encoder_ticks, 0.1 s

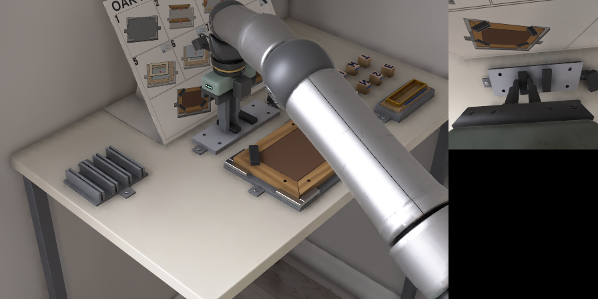R joints 12 68 -30 46 29 72 -35, 694 -273 879, 0 0 -100, 1 -100 0, 17. Torso joints 521. Camera -93 570 1665, 55 -58 -60, -72 -69 0
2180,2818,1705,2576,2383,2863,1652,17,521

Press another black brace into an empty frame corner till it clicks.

2172,2777,1706,2621,2372,2861,1624,0,522
